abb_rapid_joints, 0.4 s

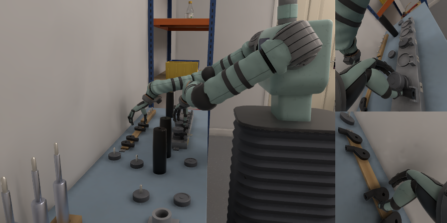R joints 50 37 -42 55 75 -50 6, 634 -254 49, 0 0 -100, 92 39 0, 51, tips 13 7 105, 18 70 105, 3 71 106. L joints 63 0 -72 74 50 -68 59, 408 -201 79, 0 0 -100, -65 76 0, 45, tips 12 -10 105, 20 -67 105, 3 -69 105. Torso joints 287. Base. Camera 287 1020 451, 15 -96 -25, -99 -15 1
T_ROB_R: MoveAbsJ [50.2,36.8,-42.4,54.8,74.8,-50.4,6.3], vmax, fine, tool0;
T_ROB_R: g_MoveTo 50.9;
T_ROB_R: Set_thumb [13.1,7.3,104.5];
T_ROB_R: Set_index [17.9,70.4,105.4];
T_ROB_R: Set_middle [3.2,71.3,105.6];
T_ROB_L: MoveAbsJ [62.5,-0.2,-71.6,74.0,49.7,-68.1,58.5], vmax, fine, tool0;
T_ROB_L: g_MoveTo 45.4;
T_ROB_L: Set_thumb [12.0,-10.2,104.5];
T_ROB_L: Set_index [19.6,-67.2,105.4];
T_ROB_L: Set_middle [3.4,-69.2,105.4];
Set_torso [286.5];
Set_base [0.0,0.0,0.0];

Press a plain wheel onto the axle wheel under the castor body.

T_ROB_R: MoveAbsJ [49.8,33.9,-42.3,49.2,74.8,-46.1,0.8], vmax, fine, tool0;
T_ROB_R: g_MoveTo 21.1;
T_ROB_R: Set_thumb [13.1,24.7,103.6];
T_ROB_R: Set_index [17.9,56.5,104.5];
T_ROB_R: Set_middle [3.2,60.4,104.7];
T_ROB_L: MoveAbsJ [62.7,0.1,-71.4,74.7,50.0,-68.8,58.8], vmax, fine, tool0;
T_ROB_L: g_MoveTo 59.4;
T_ROB_L: Set_thumb [12.0,-0.5,103.5];
T_ROB_L: Set_index [18.7,-75.6,105.4];
T_ROB_L: Set_middle [3.3,-78.4,105.4];
